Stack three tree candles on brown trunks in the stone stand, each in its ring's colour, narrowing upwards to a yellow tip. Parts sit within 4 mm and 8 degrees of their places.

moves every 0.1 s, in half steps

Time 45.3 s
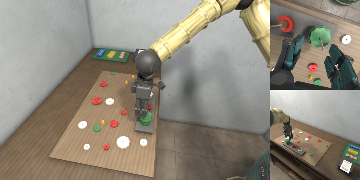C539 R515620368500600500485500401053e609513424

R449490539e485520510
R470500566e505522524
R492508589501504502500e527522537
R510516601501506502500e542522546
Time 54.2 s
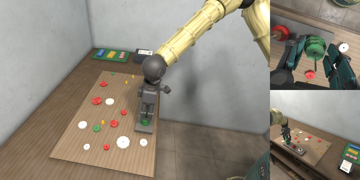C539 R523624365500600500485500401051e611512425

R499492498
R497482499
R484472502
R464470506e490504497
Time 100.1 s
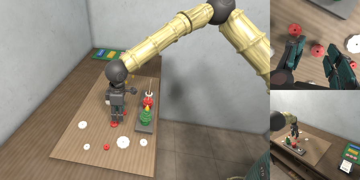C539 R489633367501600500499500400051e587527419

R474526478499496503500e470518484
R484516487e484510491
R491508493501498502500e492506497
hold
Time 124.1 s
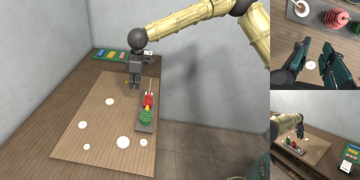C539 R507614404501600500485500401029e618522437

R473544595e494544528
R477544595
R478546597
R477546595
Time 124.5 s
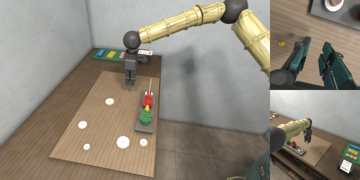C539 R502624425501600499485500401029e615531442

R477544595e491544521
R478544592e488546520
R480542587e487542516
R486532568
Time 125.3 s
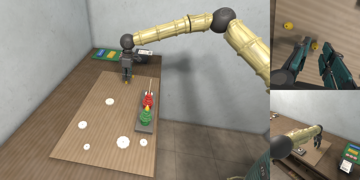C539 R496636450500600500485500401029e611544447

hold
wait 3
R499500498
hold
hold
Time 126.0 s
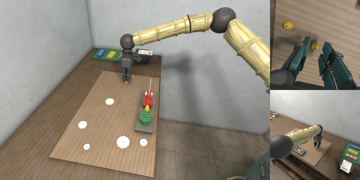C539 R496636450500600500485500401029e611544446

hold
R499510498
R499520496
R499528496
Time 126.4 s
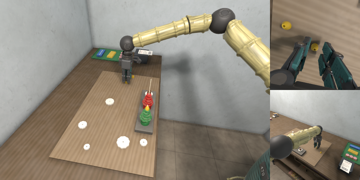C539 R495639450500600500485500401029e610545446

R499530498
R502524499
R502514499
R499506498
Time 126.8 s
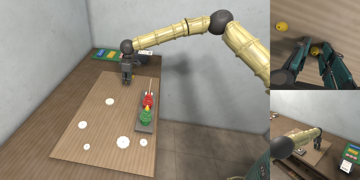C539 R496644450500600500485500401029e609546447

hold
hold
R502498499500500500480
hold
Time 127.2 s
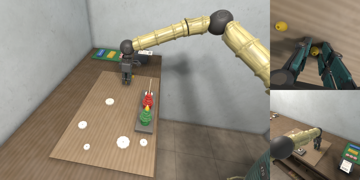C539 R496644450500600500485500401017e609546447

hold
hold
hold
R499500498500500500494
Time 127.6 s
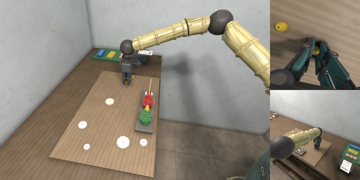C539 R496644450500600500485500401013e609546447

hold
hold
R499486498e506504504
R502470495e512494502
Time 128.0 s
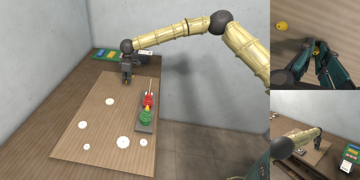C539 R495642449500600500485500401013e609547447

R513450478
R524434452500498500500
R535430430
R541434419e539452495
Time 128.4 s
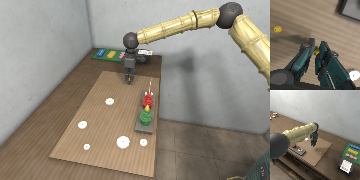C539 R501629438499600500486500401013e615538446

R544440416e539456495
R544442414e538456492
R544440414e534458489
R545440412e534458487
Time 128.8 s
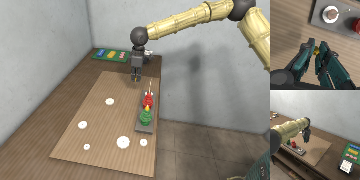C539 R511616420499600501486500401013e624528444

R547444411e531458486
R546450409e528460483
R546460409e521464483
R545472412e518470485
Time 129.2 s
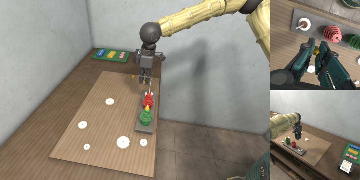C539 R521607401499600501486501401013e630520441

R537484425e512476487
R528496446e505486490
R517502466e502492495
R509504479e499498498
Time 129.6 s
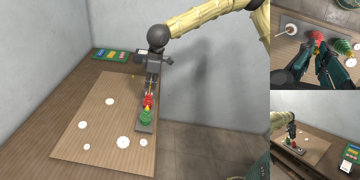C539 R526606390500600500485500401013e632516438

hold
hold
hold
hold
R497506499
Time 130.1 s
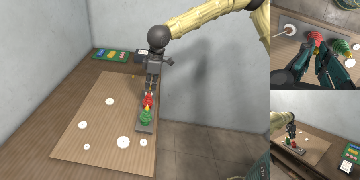C539 R527606390500600500485500401013e632516438

R497514499
R497524499
R499528498
R499528498
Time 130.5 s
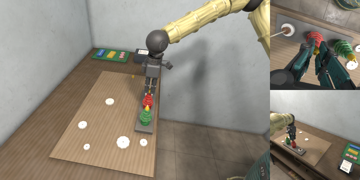C539 R526611390500600500485500401013e630517438

R500526500
R500520500
R499514498
hold
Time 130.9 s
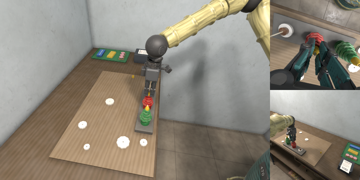C539 R526615390500600500485500401013e628517438

hold
hold
R501502502500500500514
Re500506506
hold
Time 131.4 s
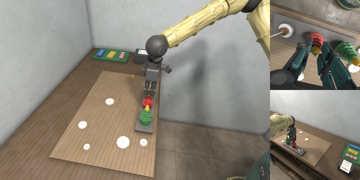C539 R526615390500600500485500401023e628518439

hold
R499492498
R501480497
R499462498
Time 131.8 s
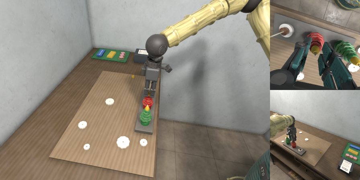C539 R526614390500600500485500401027e629517439

R499442496e514486492
R495438487500500500540e508484488
R485448472e492480480
R472466451500498500500e467478470
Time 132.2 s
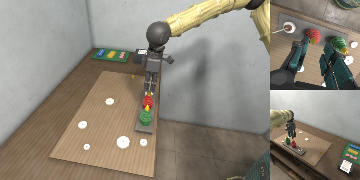C539 R525602387499600500485500401045e630514436

R461488427500492500500e443482460
R453504413499488498500e429488455
R450510410500488500500e423494453
R450516412500488500500e423498453
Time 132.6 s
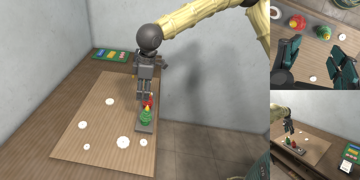C539 R515601370500600500493500400067e616511427

R453524413500486500500e425502450
R456536414498486501500e425510452
R456548421499488503500e427516456
R462564431501490502500e429524461
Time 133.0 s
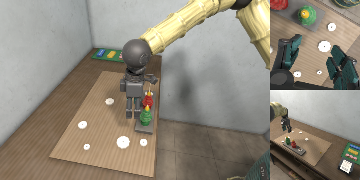C539 R505608352500600500502500400067e599512416

R468578441498490501500
R476584456498490501500
R482586471499492503500e450536483
R489576478501492502500e460536490
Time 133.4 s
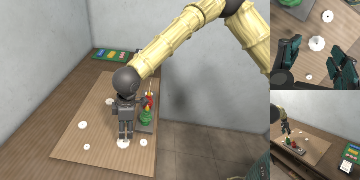C539 R500624342501600500509500400067e586519409

R493558488500494500500
R497538493
R499522496499498503500
R499512498
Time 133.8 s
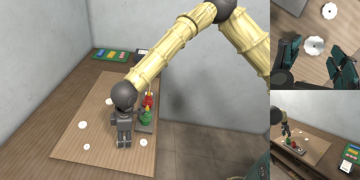C539 R498635340500600500512500401067e581524408

R499504498
hold
hold
hold
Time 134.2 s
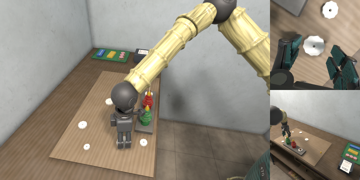C539 R498636340500600500513500401067e581524408

R501510502
R501522502
R500530500
R498532501e486518501
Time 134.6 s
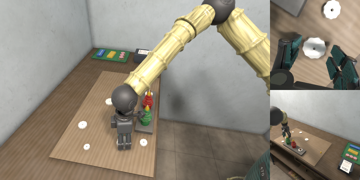C539 R498639340500600500513500401067e580525408

R500526500
R500516500
R500506500
hold
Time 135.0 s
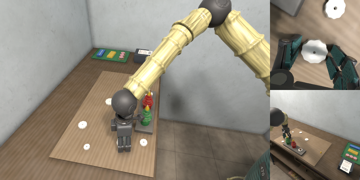C539 R498644340500600500513500401067e578527408

R500500500500500500482
hold
hold
hold
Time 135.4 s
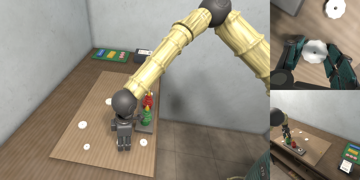C539 R498644340500600500513500401054e578527408

hold
hold
R500488500500500500490
R501474504
R508456520
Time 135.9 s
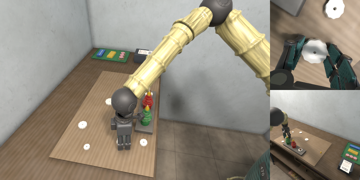C539 R498641340499600500513500401054e579526408

R513446540e540482531
R519442564501502497500e554484545
R523446581501506497500e563482551
R528450588500510500500e570482552
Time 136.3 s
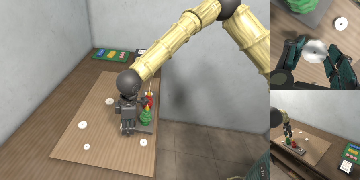C539 R501631351500600500512500401054e590522417

R528450588500512500500e571484549
R528454588502512499500e567488545
R526452589501512497500e568488542
R526452589500512500500e567490540
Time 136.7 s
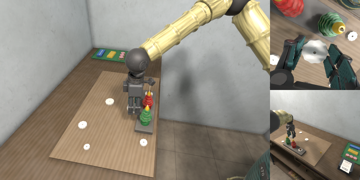C539 R508619372500600500502500400054e606519427

R527452590502512499500e568492538
R527452590502512499500e565496535
R528456588502512499500e564498531
R532458588502512499500e566498530
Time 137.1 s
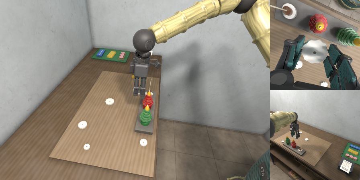C539 R513610389500600500494500400054e621518436

R538464586500510500500e566504532
R547476581500508500500e569508533
R552492572501506497500e566512532
R546502553e555512526
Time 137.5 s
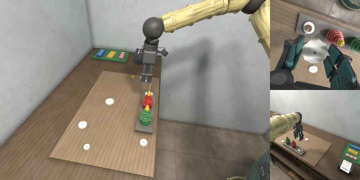C539 R524604409500600499486499401054e636520443

R536508531502502499500e539510517
R525508514
R516506507
hold
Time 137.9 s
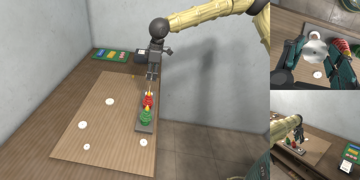C539 R530606414500600500486500401054e643522446

hold
R499500498
hold
hold
R500506500
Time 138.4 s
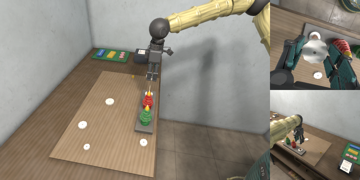C539 R530606414500600500486500401054e643522446

R500516500
R500524500
R499532498
R501548497e488518509
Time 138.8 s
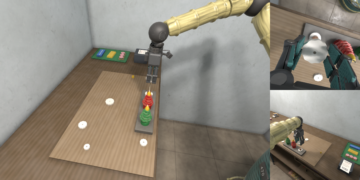C539 R530611415500600500486500401054e642523447

R501562497e485524512
R500566500e485524510
R500562500e484520508
R499548498
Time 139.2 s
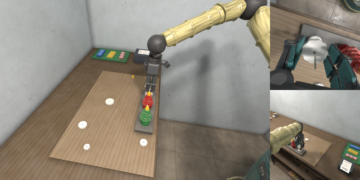C539 R530625415500600500486500401054e638528449

R501534497
R501520497
R500512500
hold
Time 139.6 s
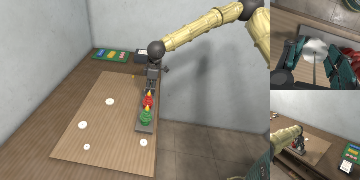C539 R530630414500600500486500401054e637529449

R500502500500502500500
hold
R500502500500500500500
R500502500500500500512
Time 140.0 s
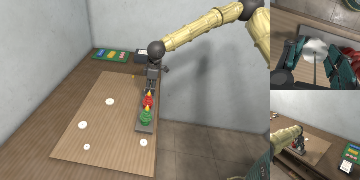C539 R530630414500600500485500401054e637529449

hold
hold
hold
R499496498
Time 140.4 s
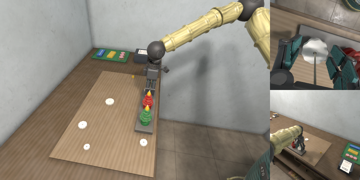C539 R530630414500600500485500401066e637529449

R497488499
R494476500
R473470502e484496493
R449472503500500500492e463498487
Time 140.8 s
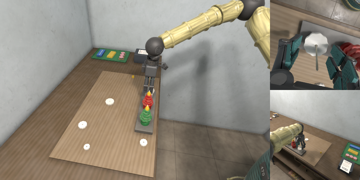C539 R526625415500600500485500401066e636528448

R424488498500498500500e436500478
R409504488500496500500e416504471
R401516477500490500500e403512467
R398524471500484500500e400522464
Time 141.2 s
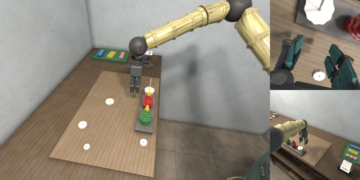C539 R507627412501600500490500400058e619529442

R400528469501482502500e402528463
R399530467501482502500e406532462
R403528467501482502500e409534460
R410526469501484502500e420534461
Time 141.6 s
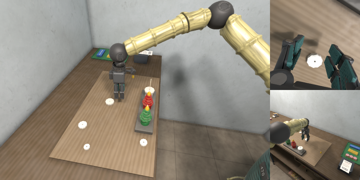C539 R486633406501600500503500400058e598536434

R428520477501488502500e437530467
R448516484501490502500
R468510489
R482506492501496502500
